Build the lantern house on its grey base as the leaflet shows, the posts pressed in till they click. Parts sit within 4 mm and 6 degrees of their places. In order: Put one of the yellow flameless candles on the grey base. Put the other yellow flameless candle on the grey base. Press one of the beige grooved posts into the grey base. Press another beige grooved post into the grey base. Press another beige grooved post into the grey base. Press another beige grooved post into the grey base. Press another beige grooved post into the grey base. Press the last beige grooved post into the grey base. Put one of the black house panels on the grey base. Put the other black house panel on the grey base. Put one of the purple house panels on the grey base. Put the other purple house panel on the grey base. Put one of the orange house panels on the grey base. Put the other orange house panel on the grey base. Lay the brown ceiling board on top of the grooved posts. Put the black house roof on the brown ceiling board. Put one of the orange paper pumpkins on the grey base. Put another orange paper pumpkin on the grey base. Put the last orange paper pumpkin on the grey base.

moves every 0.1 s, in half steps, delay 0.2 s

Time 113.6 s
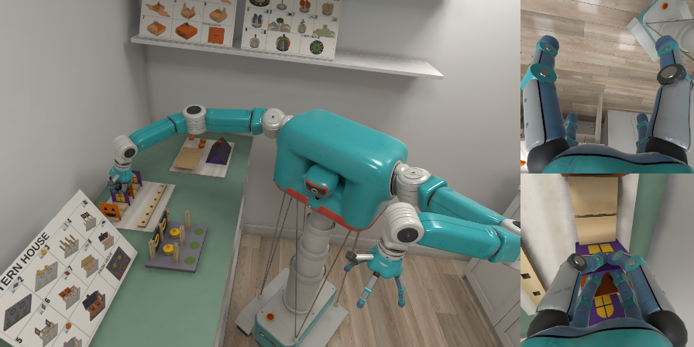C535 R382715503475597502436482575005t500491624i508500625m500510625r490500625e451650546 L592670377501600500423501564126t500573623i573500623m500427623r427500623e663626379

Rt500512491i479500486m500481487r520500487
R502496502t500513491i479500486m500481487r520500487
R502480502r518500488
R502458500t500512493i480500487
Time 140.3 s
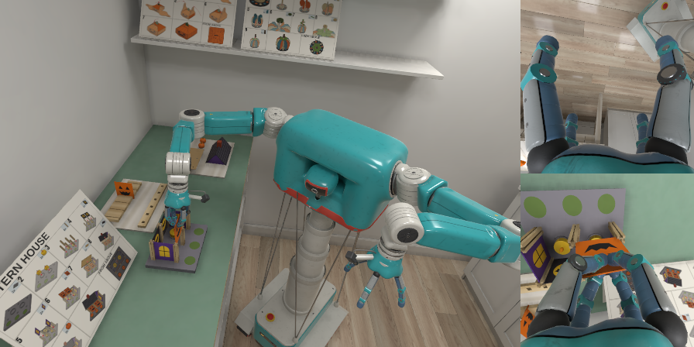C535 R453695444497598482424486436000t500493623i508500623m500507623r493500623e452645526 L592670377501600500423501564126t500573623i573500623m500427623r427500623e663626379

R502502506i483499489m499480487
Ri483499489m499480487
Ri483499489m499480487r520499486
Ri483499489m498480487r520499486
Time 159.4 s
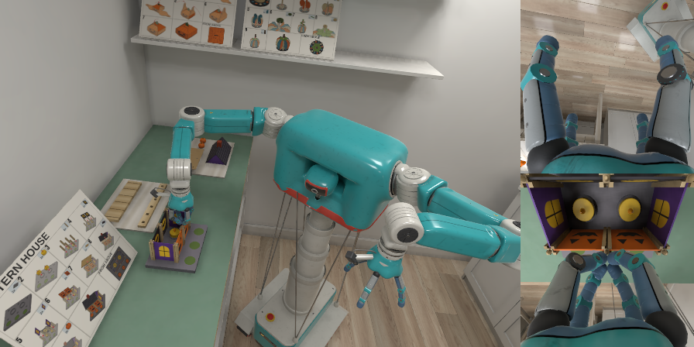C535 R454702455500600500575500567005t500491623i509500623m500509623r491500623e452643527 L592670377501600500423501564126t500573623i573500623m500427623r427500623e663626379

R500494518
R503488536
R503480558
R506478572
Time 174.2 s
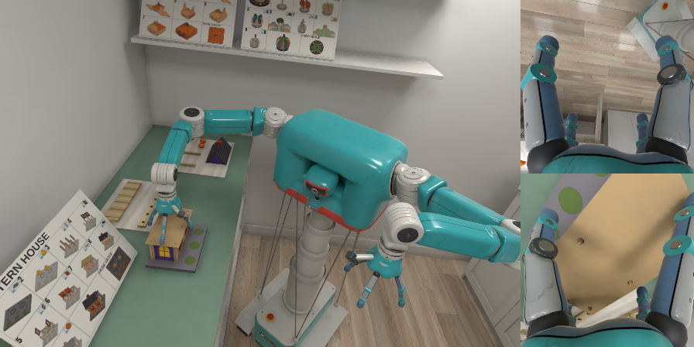C535 R444708456503600497400503505126t500427623i593500612m500573623r408500612e451644529 L592670377501600500423501564126t500573623i573500623m500427623r427500623e663626379

R502458502
R502468502i503500497
hold
R500492500r496500497
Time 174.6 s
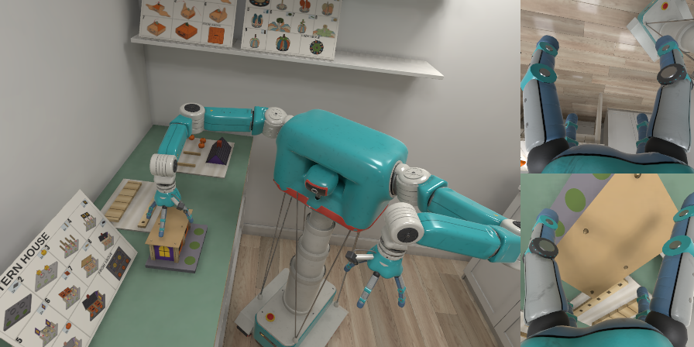C535 R444700456503600497400503505126t500427623i592500612m500573623r410500614e451640530 L592670377501600500423501564126t500573623i573500623m500427623r427500623e663626379

hold
hold
Ri504500496r496500496
R502498502i501500499r500500499
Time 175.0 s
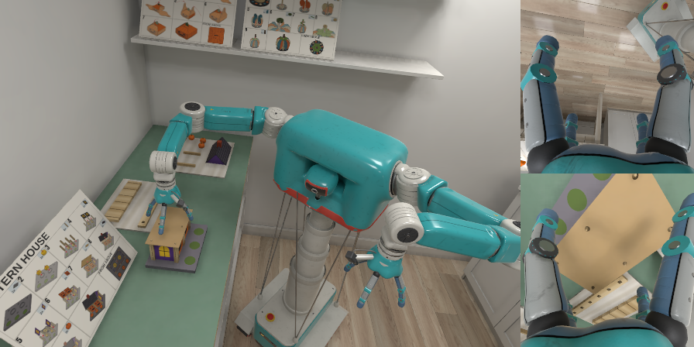C535 R444699456503600497400503505126t500427623i592500612m500573623r407500612e451640529 L592670377501600500423501564126t500573623i573500623m500427623r427500623e663626379

Ri494500504r508500506
Ri486500509r515500510
Ri484500509r517500509
Ri489500505r512500505
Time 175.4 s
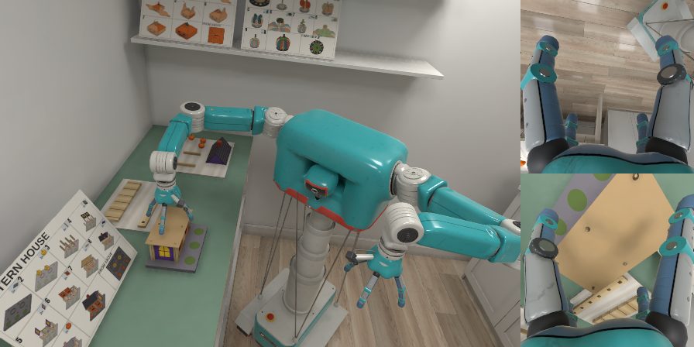C535 R444699456503600497400503505126t500427623i584500618m500573623r416500618e451640529 L592670377501600500423501564126t500573623i573500623m500427623r427500623e663626379

hold
hold
hold
hold
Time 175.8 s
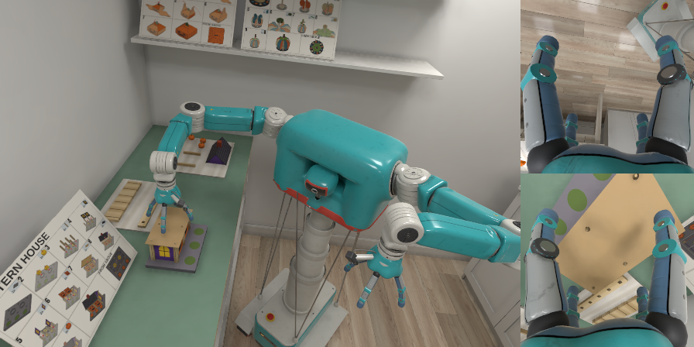C535 R444699456503600497400503505126t500427623i572500624m500573623r429500624e451640529 L592670377501600500423501564126t500573623i573500623m500427623r427500623e663626379

R500488502r499500500e500490500 L502488502e498502498
R500472502e500482500 L502472502e496496496
R502456500e500476502 L500458502e496488494
R502448500e502470500 L500448502e496476494
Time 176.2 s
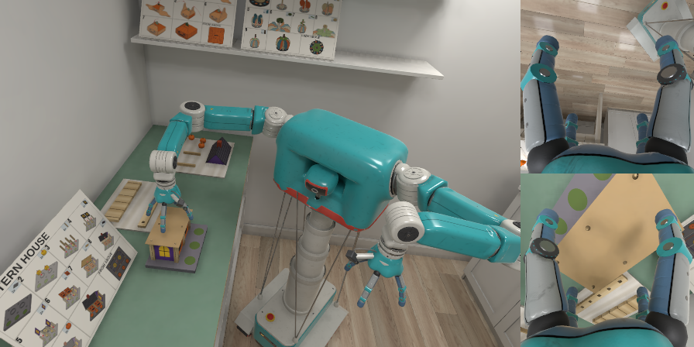C535 R444696456503600497400503505126t500427623i573500623m500573623r427500623e452638530 L592668377501600500423501564126t500573623i573500623m500427623r427500623e663626379

R500446502e502464500 L500446502e496470496
R502450502e502462500 L502450500e496468498
R502454502e502464500 L502454500e498470498
R502456500e500466500 L502456502e496470498
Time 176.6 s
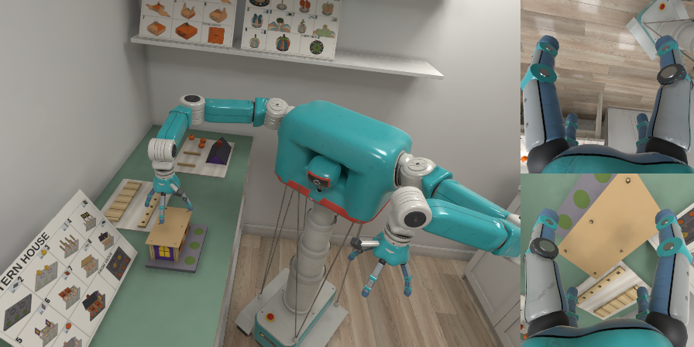C535 R444686456503600497400503505126t500427623i573500623m500573623r427500623e452630530 L592657377501600500423501564126t500573623i573500623m500427623r427500623e662620378

R500458500e500468500 L500458502e496472498
R500466502e500474500 L500466502e498476498
R500468502e500474500 L502468500e498478498
R502472502e500476500 L502472502e498480498
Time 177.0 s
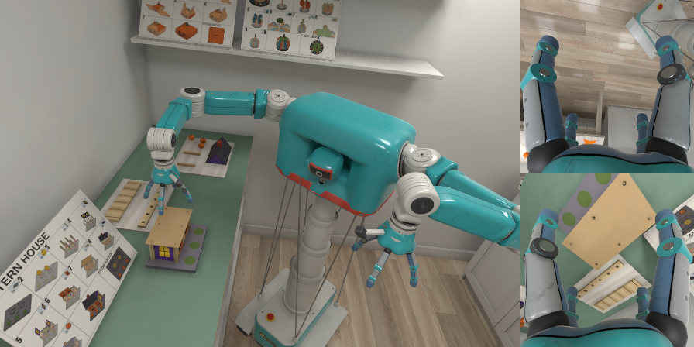C535 R444677456503600497400503505126t500427623i573500623m500573623r427500623e452624530 L592649377501600501423500564126t500573623i573500623m500427623r427500623e661614377

Re500488500 Le498492498
L500494502
hold
hold
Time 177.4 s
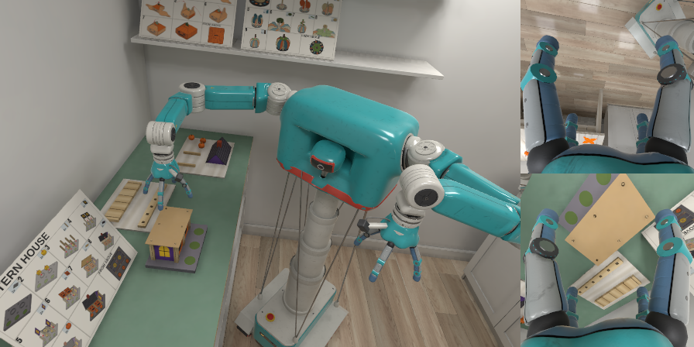C535 R444674456503600497400503505126t500427623i573500623m500573623r427500623e452621530 L592646377501600501423500564126t500573623i573500623m500427623r427500623e661612377

hold
B499500500
B490500500
B476500500
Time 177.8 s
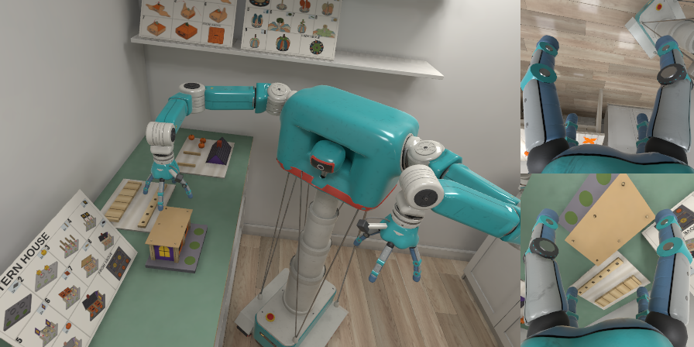C535 R444674456503600497400503505126t500427623i573500623m500573623r427500623e452621530 L592645377501600500423500564126t500573623i573500623m500427623r427500623e661612377

B467500500
B467500499
B475500499
hold
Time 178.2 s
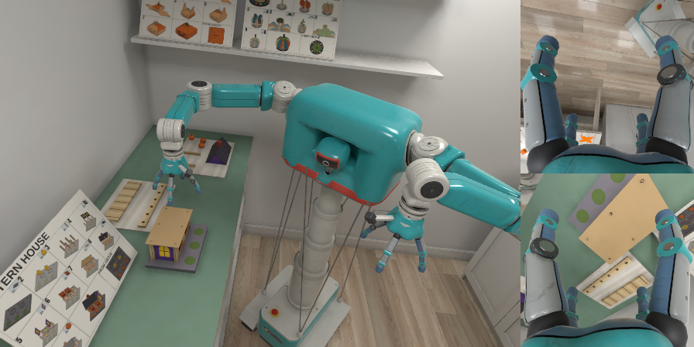C535 R452674466503600496400503505126t500427623i573500623m500573623r427500623e460620539 L601645387501600500423501563126t500573623i573500623m500427623r427500623e669611387

hold
hold
hold
hold
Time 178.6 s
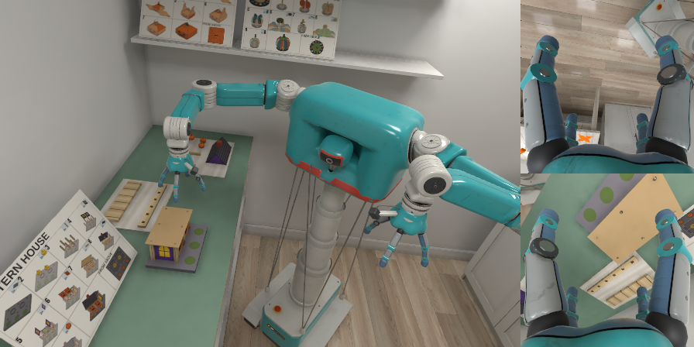C535 R453675467503600497400503505126t500427623i573500623m500573623r427500623e462621541 L601646388501600501423500564126t500573623i573500623m500427623r427500623e670612389

hold
hold
Re500506498
Re502530500
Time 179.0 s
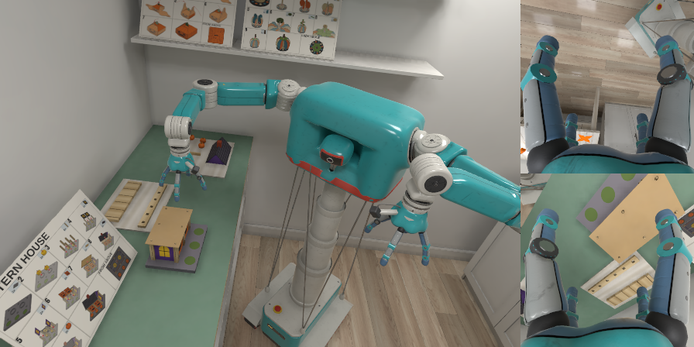C535 R453674467503600497400503505126t500427623i573500623m500573623r427500623e462621541 L601646388501600500423500564126t500573623i573500623m500427623r427500623e670612389

Re504548496
Re506552492
Re510558492
Re512556490
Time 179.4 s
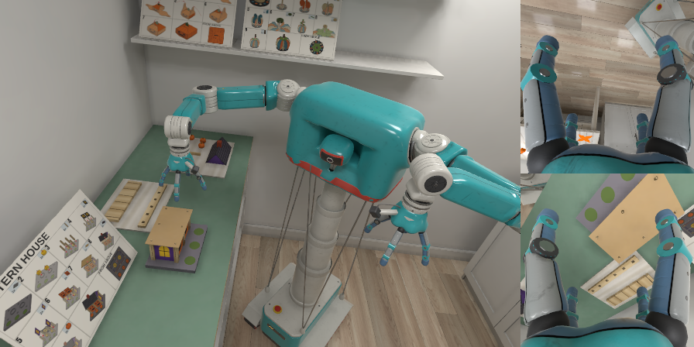C535 R454674467503600496400504505126t500427623i573500623m500573623r427500623e462629540 L601645388501600500423500564126t500573623i573500623m500427623r427500623e670612389

Re514554486
Re516552484
R500498502e520552482
Re521550477
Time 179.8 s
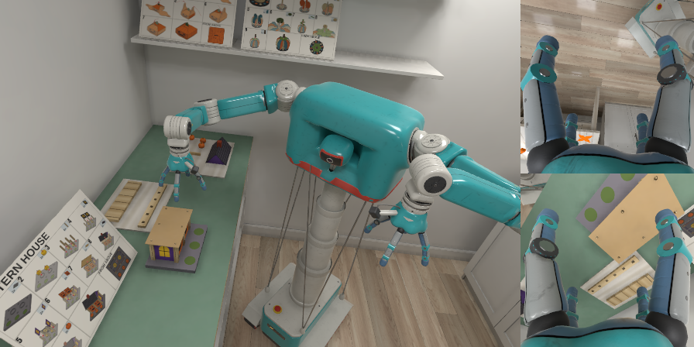C535 R454674467503600496400504505126t500427623i573500623m500573623r427500623e465640538 L601645388501600500423500564126t500573623i573500623m500427623r427500623e670612389

Re521544477
R502498502
Re506510494
hold
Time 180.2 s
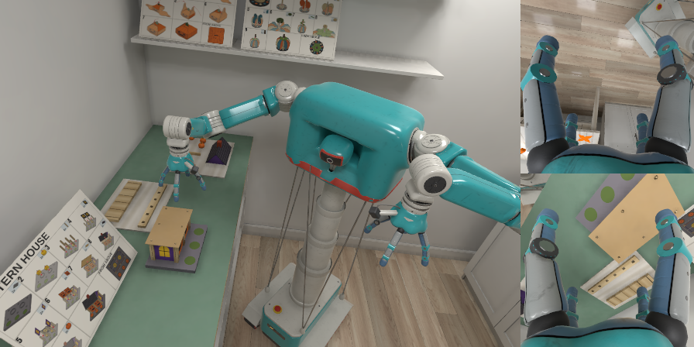C535 R453674467503600496400504505126t500427623i573500623m500573623r427500623e469649534 L601645388501600500423500564126t500573623i573500623m500427623r427500623e670612389

R502498502
hold
R500498504t500504500i497500500m500496500r504500500
R499500522t500512500i488500500m500488500r512500500
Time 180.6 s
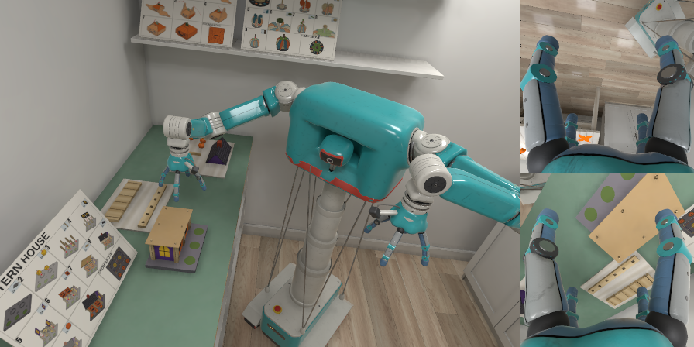C535 R453674467503600497400503505126t500427623i573500623m500573623r427500623e469649533 L601645388501600500423500564126t500573623i573500623m500427623r427500623e670612389

R497504544e487494550
R496508570t500510499i490500499m500490499r510500499e478480585
R492512592t500507499i490500499m500490499r511500499e477468611
R493514604500500500500t500506500i489500500m500489500r511500500e487470618
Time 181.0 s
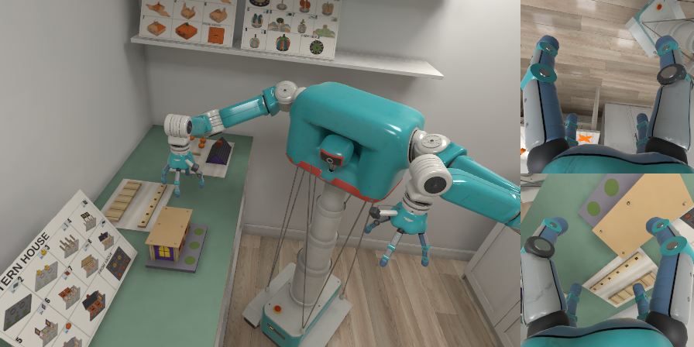C535 R452676476503600497400503505108t500439623i560500624m500560623r440500623e467648544 L601645388501600501423500564126t500573623i573500623m500427623r427500623e670611389

R493514606502500500500t500505500i488500500m500488500r512500500e499476614
R493514606t500506500i488500500m500488500r513500500e511484606
R491516606t500507500i488500500m500488500r512500500
R489516606500502502500t500508500i488500500m500488500r512500500
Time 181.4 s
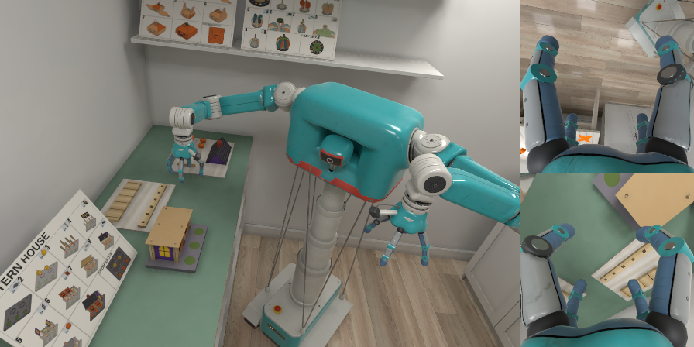C535 R451679498503600497400503505087t500447623i547500623m500547623r454500623e466643568 L601645388501600501423500564126t500573623i573500623m500427623r427500623e670612389

R491516606t500509500i488500500m500488500r512500500
R491514606502500500500t500509500i488500500m500488500r512500500
R491514606t500512500i495500500m500495500r505500500
R493516606t500512500i495500500m500495500r505500500e544458583
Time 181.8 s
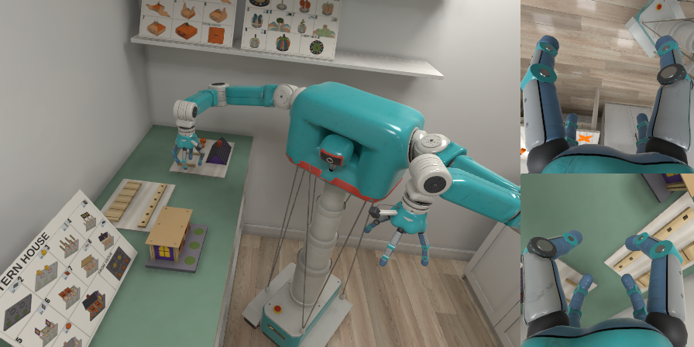C535 R448683521502600497400502506062t500457623i533500623m500533623r467500623e472636590 L601645388501600501423500564126t500573623i573500623m500427623r427500623e670612389

R497516606502500502500t500511500i497500500m500497500e548464575
R501518608t500502499i492500498m500492498r508500498e556474575
R505518608t500502500i498500500m500498500r501500500e560490569
R509518608t500503499i496500499m500496499r503500499e564508562
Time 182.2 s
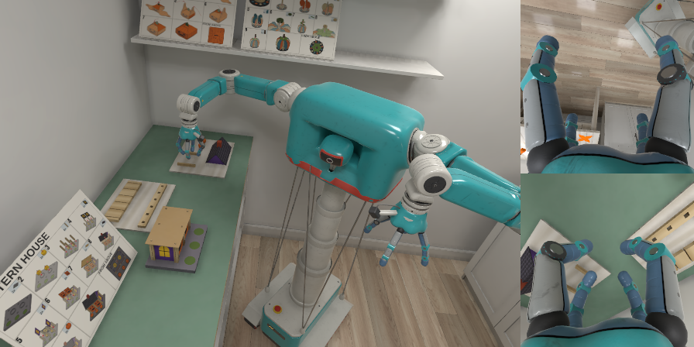C535 R447687544501600498400501505045t500470623i528500623m500528623r473500623e483628608 L601645388501600501423500564126t500573623i573500623m500427623r427500623e670612389

R513518608t500509498i492500497m500492497r508500497e569518560 L502498502
R519516610t500500501i501500500m500501500r499500500e575518558
R525516607504502502500t500499501i504500501m500504501r496500501e577518552
R531516603m500506502r494500502e579516546
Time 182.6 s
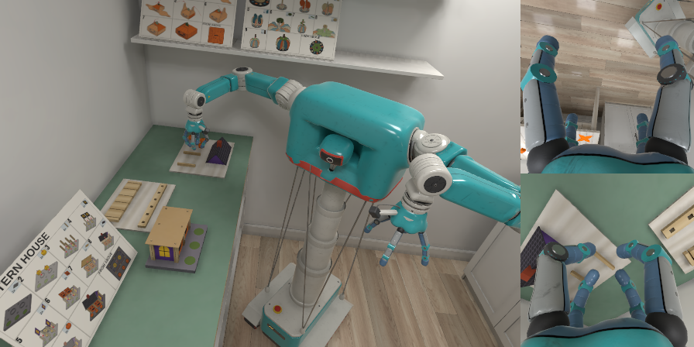C535 R450691567502600498400502506034t500475622i522500621m500522621r478500621e498631621 L601645388501600501423501564126t500573623i573500623m500427623r427500623e670612389

R532516601e583524540
R538516599e587536532
R542518599e593550524
R546518597502500502500e590538518
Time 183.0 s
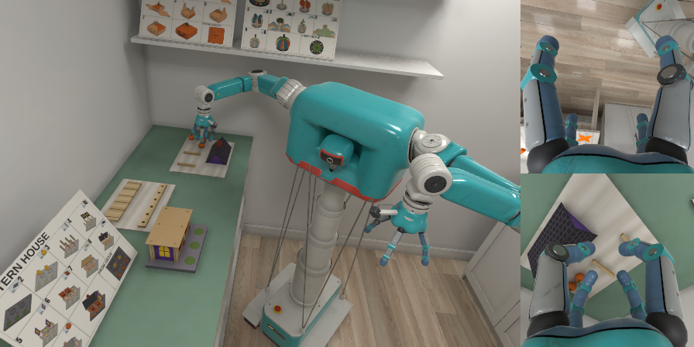C535 R457695589501600499400501506042t500472623i527500623m500527623r473500623e516636630 L601645388501600500423501564126t500573623i573500623m500427623r427500623e670611389

R548518597e586536510
R546524589e578526506
R540534575e562518502
R525538545e536514499
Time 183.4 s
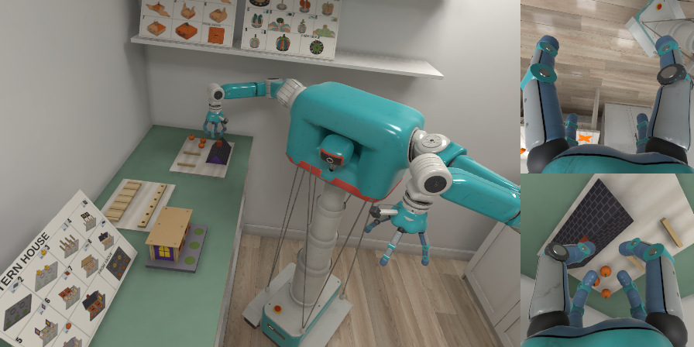C535 R466700609500600499400500506042t500472623i527500623m500528623r473500623e535644633 L602645389501600500423500564126t500573623i573500623m500427623r427500623e670612389

R508538518
R502526504
R500508500
L500498500
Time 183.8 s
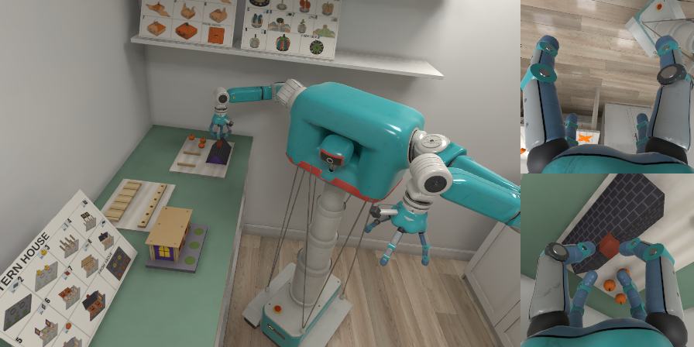C535 R470707615500600500400500506042t500472623i527500623m500528623r473500623e540647632 L601645388501600500423500564126t500573623i573500623m500427623r427500623e670612389

hold
hold
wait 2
R498498498
hold
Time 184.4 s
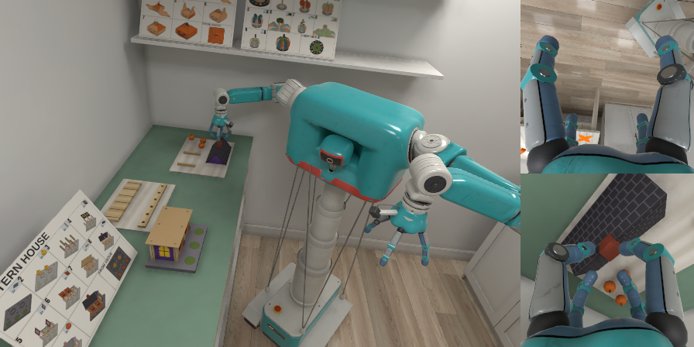C535 R470707615500600500400500506042t500472623i527500623m500528623r473500623e540647632 L601645388501600500423500564126t500573623i573500623m500427623r427500623e670612389

hold
hold
R502514498t500503500i497500500m500497500r503500500
R504532496t500505500i496500500m500495500r504500500
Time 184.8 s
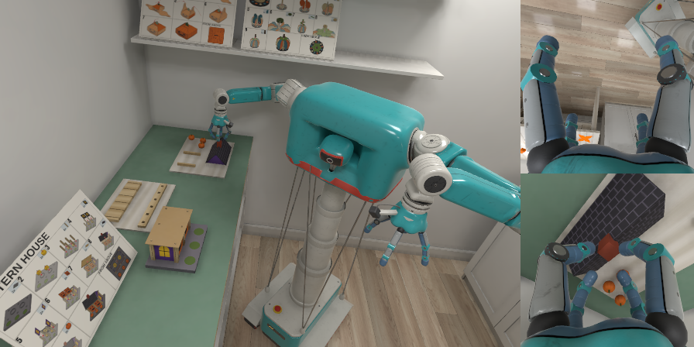C535 R469707615500600500400500506042t500472623i527500623m500528623r473500623e539647632 L601645388501600500423500564126t500573623i573500623m500427623r427500623e670612389

R502536498t500505500i496500500r504500500
R500530500t500505500i496500500m500495500r504500500
R502518500t500505500i496500500m500495500r504500500
Rt500505500i496500500m500495500r504500500
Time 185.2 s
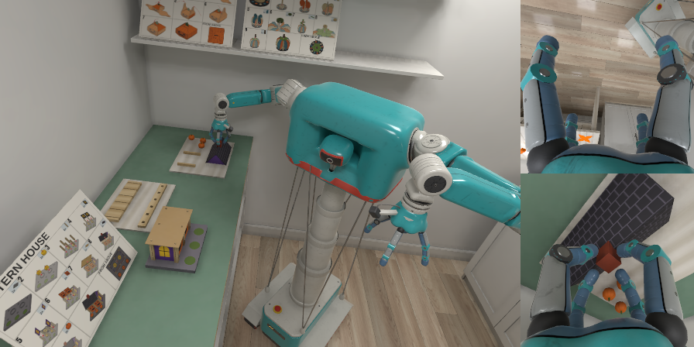C535 R470714614500600500400500506032t500478623i523500623m500523623r477500623e539650631 L601645388501600500423500564126t500573623i573500623m500427623r427500623e670612389

Rt500505500i496500500m500495500r505500500
Rt500505500i496500500m500495500r505500500
Rt500505500i496500500m500495500r505500500
Rt500501500i495500500m500499500r505500500
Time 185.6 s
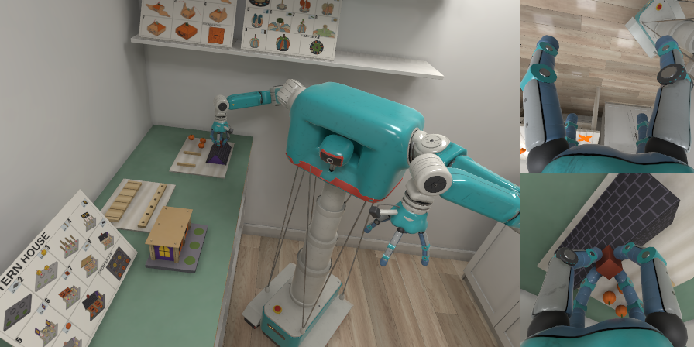C535 R470715614500600500400500506021t500484623i519500623m500518623r482500623e539650631 L601645388501600500423500564126t500573623i573500623m500427623r427500623e670612389

Ri501500500r505500500
R500496502t500499499i501500499m500500499r505500500
R500478500t500506497i492500496m500492496r506500497
R496460494t500513494i481500491m500482491r514500491e496488504
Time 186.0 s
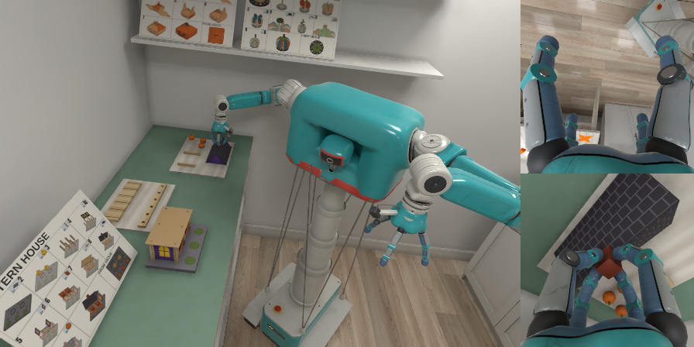C535 R470715614500600500400500506021t500484623i519500624m500518624r486500624e539650631 L601645388501600500423500564126t500573623i573500623m500427623r427500623e670612389

R481454468t500517491i475500486m500475486r522500485e476492501
R465460439i476500487e450500493
R454468419m500477487r521500487e434506488
R452476411e423512480
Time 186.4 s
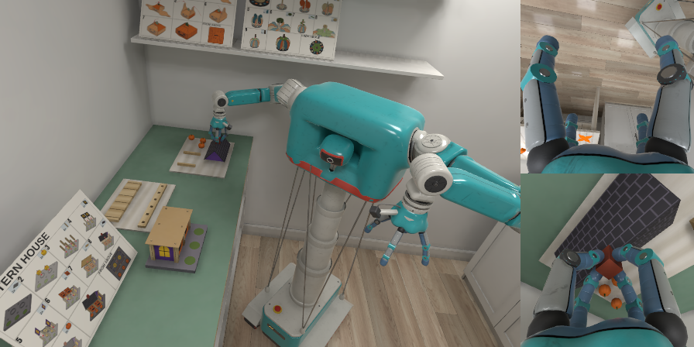C535 R466707608500600500400500506016t500486623i517500623m500516623r487500622e534648631 L602645389501600500423500564126t500573623i573500623m500427623r427500623e670611389

R456480407e421514474
R458478407e421510470
R460478405e421508466
R464480403e421508460
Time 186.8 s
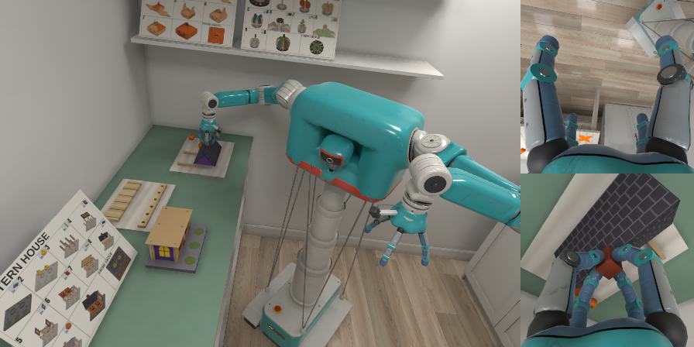C535 R456703588500600500400500506016t500486623i517500623m500516623r487500622e518651626 L601645388501600500423500564126t500573623i573500623m500427623r427500623e670612389

R468480403e425506456
R472478403e427504452
R476478401498498500500e423488450
R478478399e425478450
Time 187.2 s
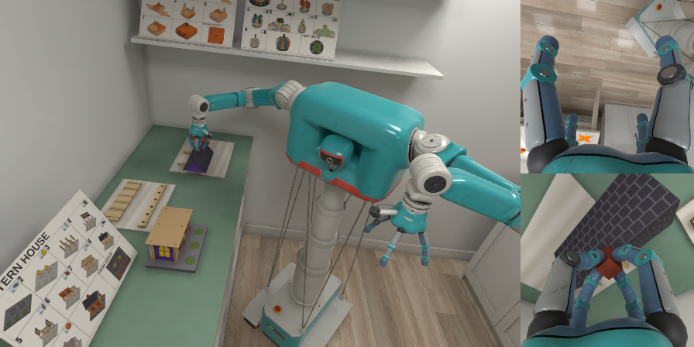C535 R449699567500600500400500506016t500486623i517500623m500516623r487500622e501652616 L601645388501600500423500564126t500573623i573500623m500427623r427500623e670611389

R482478398t500517491i475500486m499476486
R486478398t500519489i473500483m499473483r524500484
R490478398t500517490i475500485m499475485r522500486e436486432
R492478398t500516491i477500487m499477487r520500488e440488427
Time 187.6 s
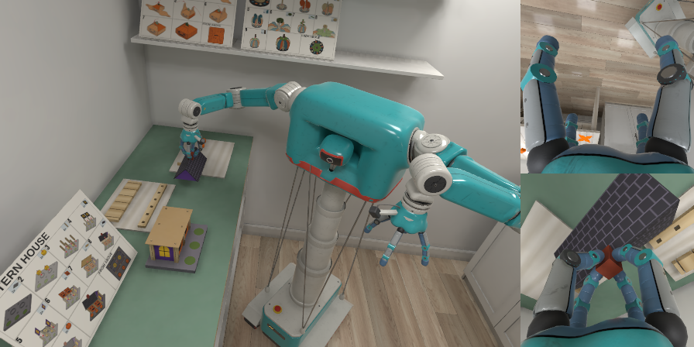C535 R445695545500600500400500505016t500486623i517500623m500516623r487500622e486649604 L601645388501600500423501564126t500573623i573500623m500427623r427500623e670611389

R494478398t500518489i474500484m499474484r522500485e446490423
R496478398t500516491i476500486m499476486r521500488e452494417
R494478398t500517490i475500485m499476485r521500487e456490415
R493478396t500516491i477500486m499477486r520500488e460492409
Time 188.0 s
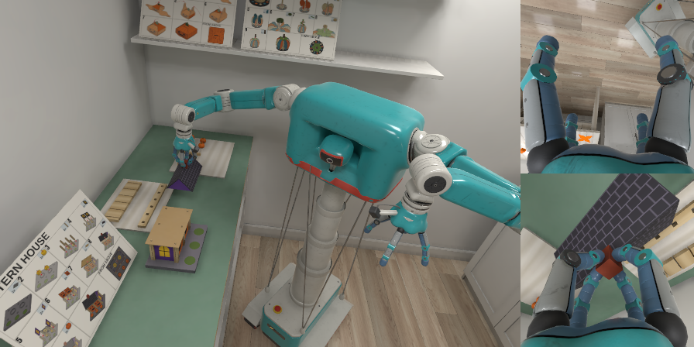C535 R443691523500600500400500505016t500486623i517500623m500516623r487500622e474646587 L601645388501600500423501564126t500573623i573500623m500427623r427500623e670611389

R493478396t500517490i475500485m499476485r521500487e466490407
R494478398t500516491i477500486m498477486r520500488e472486405
R494478398t500517490i475500485m498476485r521500487
R494478398500498500500t500519489i473500483m498473483r524500485e486488398
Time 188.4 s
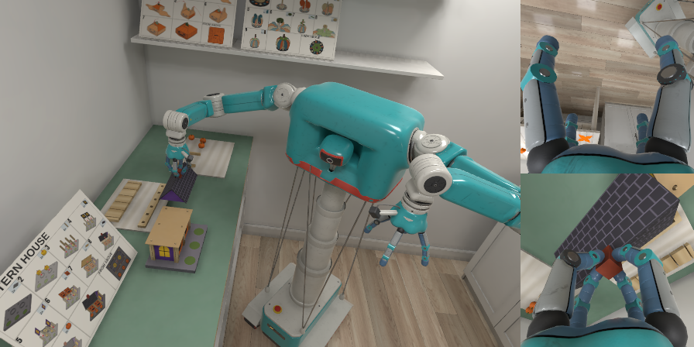C535 R441687500500600500400500505016t500486623i517500623m500516623r487500622e466644567 L601645388501600500423501564126t500573623i573500623m500427623r427500623e670611389

R495478396t500516491i477500487m498477487r519500489e490478398
R494476398498500500500t500517490i475500485m498476485r521500487
R494478398t500519489i472500483m498473483r523500485
R494480400t500521487i470500480m498470480r526500482
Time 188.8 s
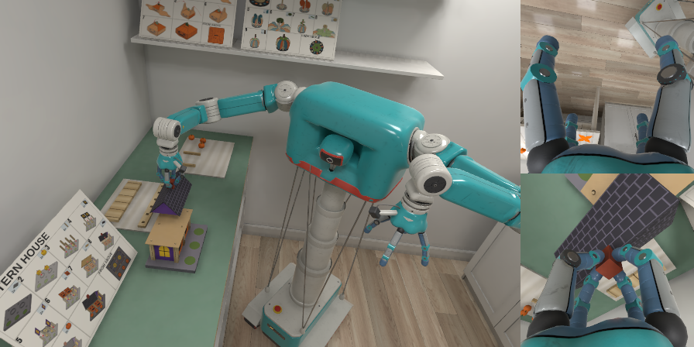C535 R439683478500600500400500505016t500486623i517500623m500516623r487500622e464640545 L601645388501600500423501564126t500573623i573500623m500427623r427500623e670611389

R496490406t500522486i469500478m498469479r527500481
R496506422m498469479
R499522454m498469479
R500530486m498469479
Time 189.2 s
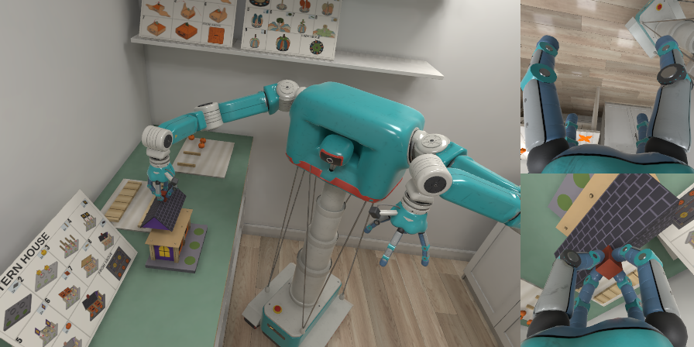C535 R438682458500600500400500505016t500486623i516500623m500515623r487500622e468636523 L601645388501600500423500564126t500573623i573500623m500427623r427500623e670611389

R500522502t499519488i472500482m498472482r524500485
Rt499516491i477500486m498477487r519500489
Rt499516491m497477487
Rt499516491m497477487
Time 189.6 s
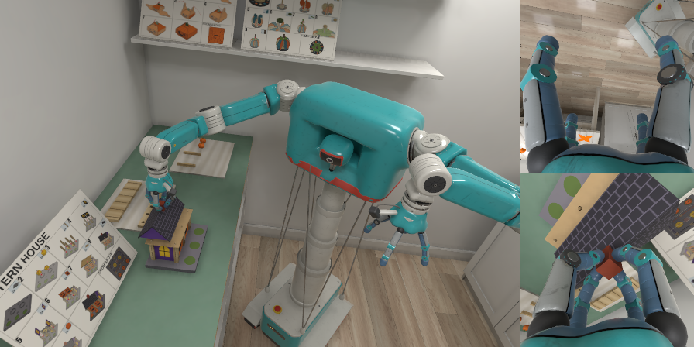C535 R438686456500600500400500505016t500486623i517500623m500516623r487500622e470637521 L601645388501600500423501564126t500573623i573500623m500427623r427500623e670611389

Rt499516491m497477486
Rt499516491m497477486
R502496502t499516491m497477486r519501489
R504496504t499516491i476501486m497477486r519501489
